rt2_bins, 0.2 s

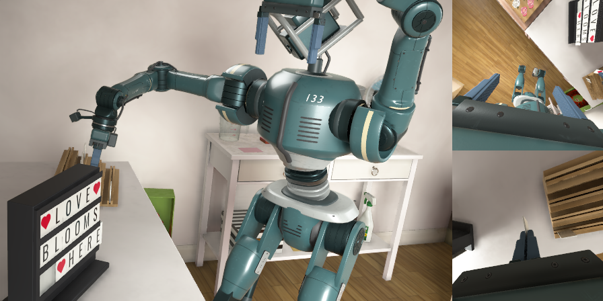R 392 -459 141, 21 -2 -98, -69 -71 -13, 2. L 399 121 556, 0 0 -100, 0 -100 0, 110. Base. Camera 1288 646 637, -78 -56 -28, -61 79 11

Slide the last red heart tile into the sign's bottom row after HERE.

0 142 166 119 120 101 195 255 128 128 128 128 128 128 0 128 128 128
